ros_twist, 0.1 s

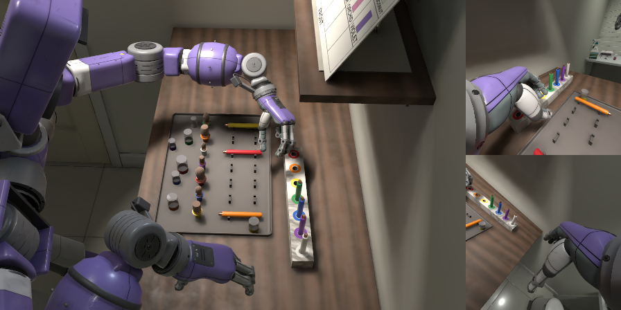R 430 -300 262, 0 0 -100, 100 -1 0, 96, tips 15 -12 123, 21 106 124, 4 106 125, -13 107 122. L 625 123 98, -24 -56 -79, -73 65 -23, 34, tips 15 -22 125, 23 -71 125, 7 -71 125, -10 -40 66. Base. Camera 422 -679 1055, 8 64 -77, 99 -14 -1

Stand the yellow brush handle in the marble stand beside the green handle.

right_twist: {linear: {x: 0.000, y: 0.000, z: 0.000}, angular: {x: 0.00, y: 0.00, z: 0.00}}
right_gripper: {position: 0.096}
right_thumb: {thumb_x: 0.000, thumb_y: 0.000, thumb_z: 0.000}
right_index: {index_x: 0.000, index_y: 0.000, index_z: 0.000}
right_middle: {middle_x: 0.000, middle_y: 0.000, middle_z: 0.000}
right_ring: {ring_x: 0.000, ring_y: 0.000, ring_z: 0.000}
left_twist: {linear: {x: -0.027, y: 0.067, z: -0.003}, angular: {x: 0.26, y: -0.50, z: -0.44}}
left_gripper: {position: 0.034}
left_thumb: {thumb_x: 0.000, thumb_y: 0.000, thumb_z: 0.000}
left_index: {index_x: 0.000, index_y: 0.000, index_z: 0.000}
left_middle: {middle_x: 0.000, middle_y: 0.000, middle_z: 0.000}
left_ring: {ring_x: 0.000, ring_y: 0.000, ring_z: 0.000}
cmd_vel: {linear: {x: 0.000, y: 0.000}, angular: {z: 0.00}}
